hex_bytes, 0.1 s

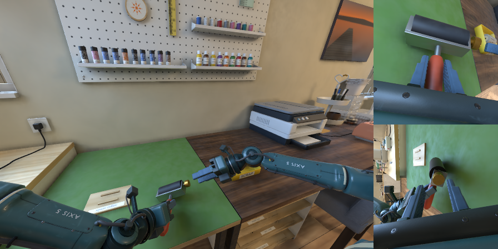R 45 363 369, -87 50 5, 47 77 43, 40. L -65 429 310, 36 54 76, 87 -50 -6, 27. Base. Camera 1234, 0 36 93, 100 0 0

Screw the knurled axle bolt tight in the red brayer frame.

800800800800800800A398047FF8047FF80A7FCFC7800800800
